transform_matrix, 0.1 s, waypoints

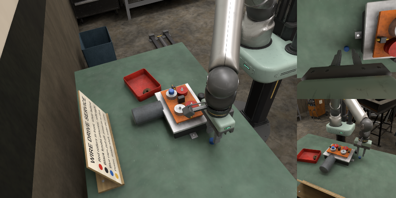R 475 416 44, 0 0 -100, 0 -100 0, 32. Camera 727 765 648, -13 -69 -71, -95 30 -12
matrix: 1.000 -0.001 0.003 0.475 -0.001 -1.000 -0.003 0.416 0.003 0.003 -1.000 0.044; gripper: 0.032

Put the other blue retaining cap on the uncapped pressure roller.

matrix: 1.000 -0.004 0.001 0.475 -0.004 -1.000 0.003 0.416 0.001 -0.003 -1.000 0.019
